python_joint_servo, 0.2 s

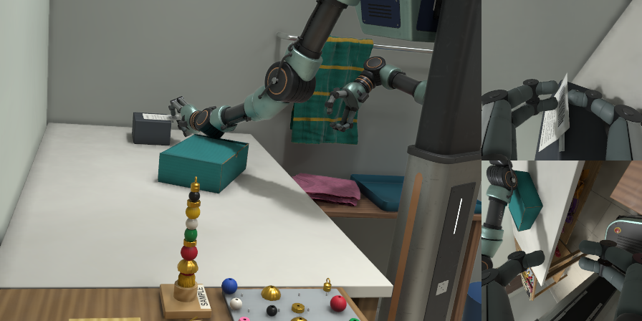R joints -16 1 116 52 -97 97, 321 -59 936, -3 78 -63, 2 -63 -78, 40, tips 0 -29 130, 12 28 131, -12 28 131. L joints 15 5 49 152 -22 -129, 683 252 882, 98 -14 -12, -16 -33 -93, 9, tips 0 15 129, 12 -12 131, -12 -12 130. Torso joints 828. Base. Camera -863 1291 1270, 73 -63 -27, -62 -77 11
right.servo_j([-0.280, 0.011, 2.019, 0.907, -1.697, 1.687])
right.gripper.move(0.040)
right.move_thumb(0.000, -0.029, 0.130)
right.move_index(0.012, 0.028, 0.131)
right.move_middle(-0.012, 0.028, 0.131)
left.servo_j([0.265, 0.089, 0.849, 2.655, -0.389, -2.259])
left.gripper.move(0.009)
left.move_thumb(0.000, 0.015, 0.129)
left.move_index(0.012, -0.012, 0.131)
left.move_middle(-0.012, -0.012, 0.130)
torso.move(0.828)
base.move(0.000, 0.000, 0.000)

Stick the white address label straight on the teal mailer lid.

right.servo_j([-0.279, 0.009, 2.019, 0.905, -1.699, 1.687])
left.servo_j([0.265, 0.089, 0.847, 2.652, -0.388, -2.255])
left.gripper.move(0.002)
left.move_thumb(0.000, 0.011, 0.129)
left.move_index(0.012, -0.007, 0.131)
left.move_middle(-0.012, -0.007, 0.130)
